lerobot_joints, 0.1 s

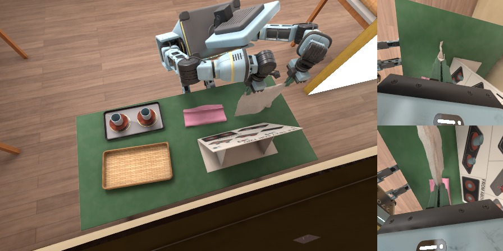R joints 156 6 -89 73 -63 102 -12, 507 15 240, 0 0 -100, 99 -14 0, 2. L joints 152 40 -86 87 110 -111 -47, 536 237 241, 0 0 -100, 99 -14 0, 2. Torso joints 250. Base. Camera 864 -495 999, -36 19 -91, 39 92 4
{"right_j1.pos": 155.8, "right_j2.pos": 5.9, "right_j3.pos": -88.8, "right_j4.pos": 73.1, "right_j5.pos": -63.1, "right_j6.pos": 101.9, "right_j7.pos": -11.5, "right_grip.pos": 2, "left_j1.pos": 152.2, "left_j2.pos": 39.5, "left_j3.pos": -85.9, "left_j4.pos": 86.5, "left_j5.pos": 109.8, "left_j6.pos": -111.2, "left_j7.pos": -46.7, "left_grip.pos": 2, "t1.pos": 250.5, "forward.pos": 0.0, "left.pos": 0.0, "turn_left.pos": 0.0}

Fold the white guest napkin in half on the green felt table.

{"right_j1.pos": 156.0, "right_j2.pos": 7.1, "right_j3.pos": -87.1, "right_j4.pos": 79.4, "right_j5.pos": -62.1, "right_j6.pos": 101.2, "right_j7.pos": -6.0, "right_grip.pos": 5, "left_j1.pos": 152.4, "left_j2.pos": 43.1, "left_j3.pos": -84.6, "left_j4.pos": 93.5, "left_j5.pos": 111.8, "left_j6.pos": -111.5, "left_j7.pos": -42.7, "left_grip.pos": 0, "t1.pos": 250.3, "forward.pos": -0.1, "left.pos": -0.2, "turn_left.pos": 0.0}
